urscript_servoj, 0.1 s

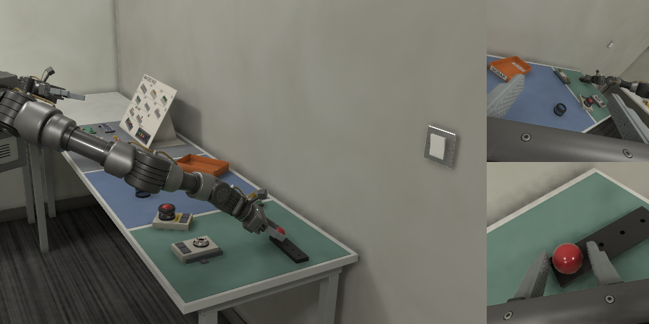R joints 49 63 -73 60 -13 -34 -69, 608 -756 31, 57 -59 -57, -72 -70 -1, 50. L joints 37 44 -14 108 -53 16 -97, 570 196 317, 38 -92 -7, -86 -38 35, 110. Torso joints 724. Base. Camera -680 -1577 826, 75 56 -35, 61 -79 3
servoj([0.8617, 1.1027, -1.2805, 1.0498, -0.2333, -0.5959, -1.2074]) # right
rq_move(140) # right
servoj([0.6385, 0.7698, -0.2530, 1.8762, -0.9221, 0.2813, -1.6866]) # left
rq_move(0) # left
set_torso([0.724])
set_base([0.000, 0.000, 0.0000])

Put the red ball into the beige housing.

servoj([0.8619, 1.1017, -1.2807, 1.0477, -0.2332, -0.5948, -1.2079]) # right
rq_move(177) # right
set_base([0.000, 0.000, 0.0003])
